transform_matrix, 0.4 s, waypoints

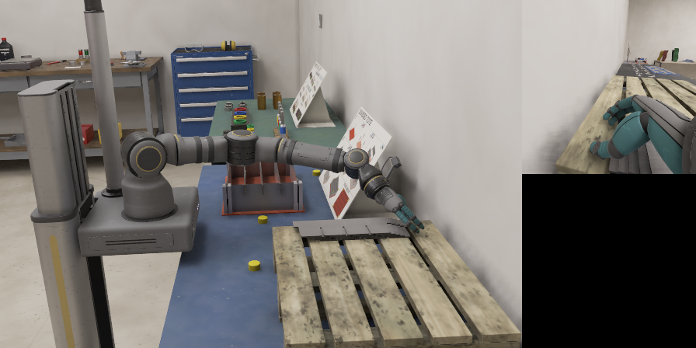R 728 -158 893, 68 -19 -71, -17 -98 9, 40, tips 14 13 105, 20 66 105, 6 66 105. Base. Camera 320 -1358 1444, 3 95 -32, 100 -4 -3
matrix: 0.712 -0.174 0.680 0.728 -0.060 -0.980 -0.188 -0.158 0.699 0.093 -0.709 0.893; gripper: 0.040; thumb: 0.014 0.013 0.105; index: 0.020 0.066 0.105; middle: 0.006 0.066 0.105
base: 0.000 0.000 0.000

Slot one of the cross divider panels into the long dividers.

matrix: 0.714 -0.175 0.678 0.716 -0.061 -0.980 -0.188 -0.158 0.697 0.093 -0.711 0.893; thumb: 0.013 0.013 0.104
